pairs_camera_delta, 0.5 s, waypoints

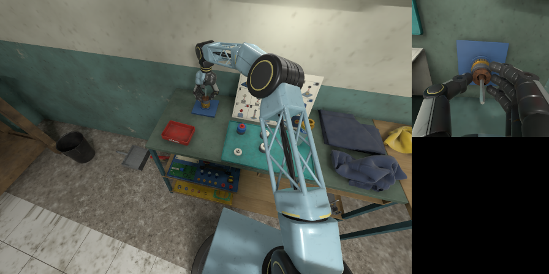R 2 -248 1045, 0 59 81, -97 -19 14, 38, tips 0 -28 175, 30 26 177, 0 32 179, -30 26 177. Camera 791, 0 -59 -81

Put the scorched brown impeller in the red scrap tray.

position x=+0 y=-9 z=-12 grip=-15 thumb thumb_x=+0 thumb_y=+8 thumb_z=-2 index index_x=+0 index_y=-3 index_z=+0 middle middle_x=+0 middle_y=-11 middle_z=-2 ring ring_x=+0 ring_y=-3 ring_z=+0
